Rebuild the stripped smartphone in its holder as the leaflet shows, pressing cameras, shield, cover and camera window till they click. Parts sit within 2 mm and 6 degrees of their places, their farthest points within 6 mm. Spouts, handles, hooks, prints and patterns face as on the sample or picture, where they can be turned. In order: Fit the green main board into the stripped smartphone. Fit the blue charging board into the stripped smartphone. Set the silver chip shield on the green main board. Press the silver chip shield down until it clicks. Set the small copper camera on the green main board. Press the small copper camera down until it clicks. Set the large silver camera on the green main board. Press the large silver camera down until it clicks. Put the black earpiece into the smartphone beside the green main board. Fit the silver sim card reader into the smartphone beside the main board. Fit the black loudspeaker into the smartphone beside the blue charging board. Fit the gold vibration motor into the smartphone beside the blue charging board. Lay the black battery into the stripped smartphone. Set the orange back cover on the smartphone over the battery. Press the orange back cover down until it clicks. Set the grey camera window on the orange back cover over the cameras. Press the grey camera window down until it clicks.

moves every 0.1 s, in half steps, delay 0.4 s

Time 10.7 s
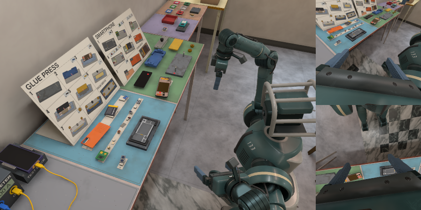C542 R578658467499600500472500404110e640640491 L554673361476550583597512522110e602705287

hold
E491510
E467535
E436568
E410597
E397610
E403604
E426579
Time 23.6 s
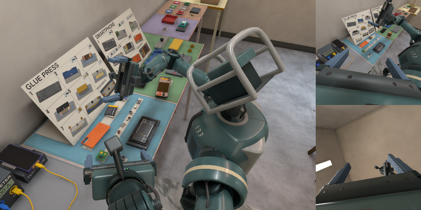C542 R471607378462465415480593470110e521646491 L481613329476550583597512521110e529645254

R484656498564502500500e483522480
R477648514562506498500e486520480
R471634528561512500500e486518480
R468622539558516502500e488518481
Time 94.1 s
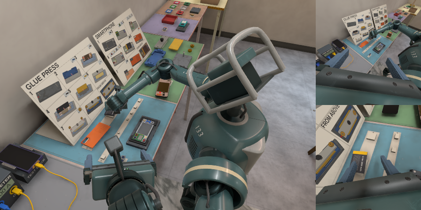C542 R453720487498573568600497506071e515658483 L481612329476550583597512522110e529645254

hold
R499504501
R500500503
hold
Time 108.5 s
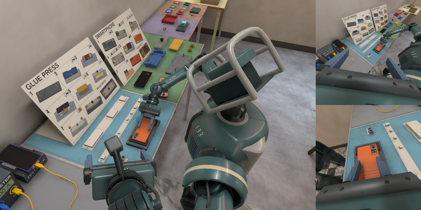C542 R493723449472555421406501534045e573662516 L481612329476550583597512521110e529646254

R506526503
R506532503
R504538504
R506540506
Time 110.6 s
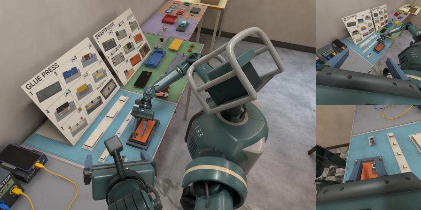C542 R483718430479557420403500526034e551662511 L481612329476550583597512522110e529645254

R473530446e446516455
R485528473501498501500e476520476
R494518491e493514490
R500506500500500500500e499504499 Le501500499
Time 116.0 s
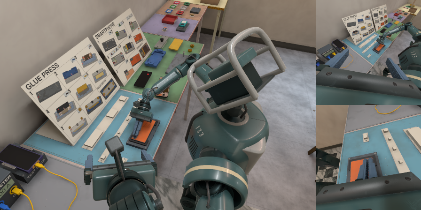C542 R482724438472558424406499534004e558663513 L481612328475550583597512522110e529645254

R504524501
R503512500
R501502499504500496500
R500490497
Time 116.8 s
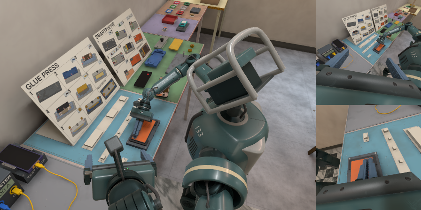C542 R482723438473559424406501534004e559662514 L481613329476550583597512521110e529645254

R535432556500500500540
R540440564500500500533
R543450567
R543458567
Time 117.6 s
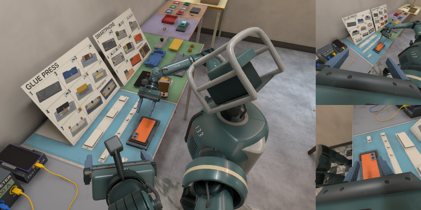C542 R494700458472559424406500535060e582655517 L481612329476550583597512521110e529645254

hold
hold
hold
hold
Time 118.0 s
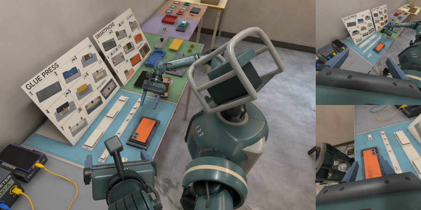C542 R497697462473559424406501534060e586654517 L481612329476550583597512521110e529645254

hold
hold
hold
hold
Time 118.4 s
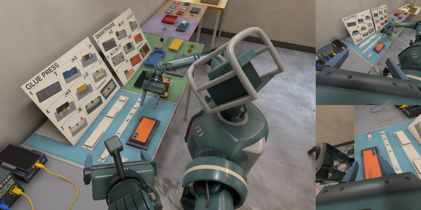C542 R497697462473559424406501534060e586654517 L481612329476550583597512521110e529645254

hold
hold
hold
hold
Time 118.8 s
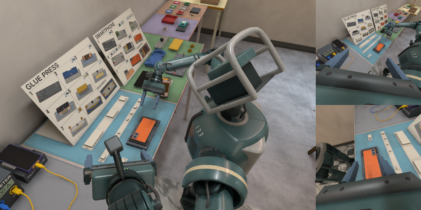C542 R497697462473559424406501534060e586654517 L481612329476550583597512521110e529645254

done
